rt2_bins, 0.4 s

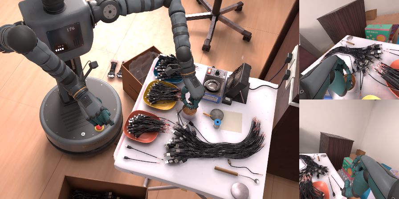R 429 42 186, 41 45 -79, 90 -8 42, 25, tips 17 19 106, 16 75 108, 6 44 74, -10 40 66, -21 39 59. L 444 361 83, 8 -25 -96, -95 -31 0, 0, tips 17 -39 106, 19 -52 108, 7 -45 64, -10 -41 58, -22 -41 52. Camera 1026 -131 1218, -49 27 -83, 45 89 2

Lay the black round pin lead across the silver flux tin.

0 128 127 128 128 128 128 189 128 128 128 128 128 128 128 128 128 128 128 128 128 128 128 127 137 114 132 129 135 254 128 128 128 128 128 128 128 128 128 128 128 128 128 128 128
